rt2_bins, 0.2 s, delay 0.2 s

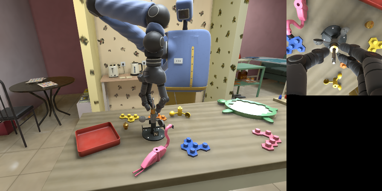R 766 -199 135, 0 0 -100, -63 -78 0, 22, tips 0 -23 176, 15 22 178, -15 21 178. Camera 1355 -153 403, -93 -14 -34, -14 99 -4

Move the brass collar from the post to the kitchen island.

0 128 128 127 128 128 128 239 128 129 128 128 126 128 128 126 128
